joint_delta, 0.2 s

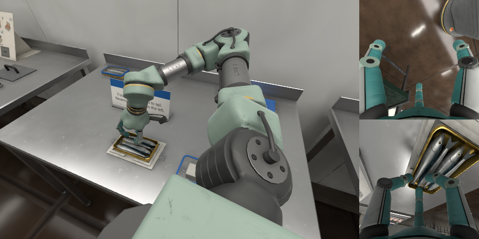R joints 114 75 -125 132 -130 79 128, 405 -352 49, 29 3 -96, 0 100 3, 30, tips 0 -24 147, 20 11 146, -20 11 146. L joints 109 23 68 111 27 120 91, 164 587 233, 0 0 -100, 0 -100 0, 142, tips 0 82 147, 71 -41 147, -71 -41 147. Torso joints 344. Base. Head -62 44. Camera 63 -73 523, 34 -64 -69, -88 -47 0

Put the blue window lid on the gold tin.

R533471511464575557441520t500488499i511506500m488506500 L500500500499500500500500 B500500500 E500500
